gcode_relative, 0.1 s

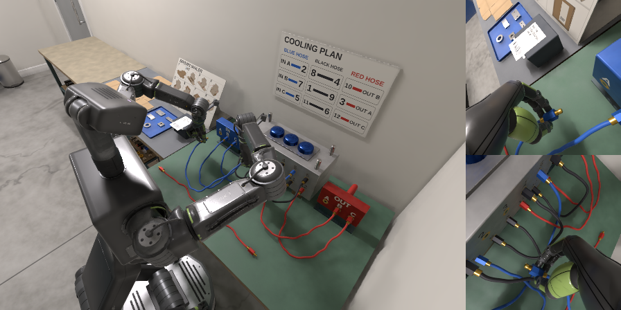R 503 21 166, -6 53 -85, 15 -84 -53, 10, tips 14 35 124, 25 60 125, 7 59 125, -10 43 56, -22 42 51. L 453 292 110, 10 -33 -94, 17 -92 34, 9, tips 15 -34 124, 25 -59 125, 7 -58 125, -10 -42 56, -22 -42 51. Base. Camera 15 -544 922, 43 57 -70, 81 -59 2

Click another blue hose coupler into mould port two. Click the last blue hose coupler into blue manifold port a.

T1 G91 G1 X6.3 Y0.8 Z-2.1 A-0.2 B0.5 C-0.5 S0.0
T2 G91 G1 X6.1 Y0.7 Z-2.3 A-0.2 B0.5 C0.5 S0.0
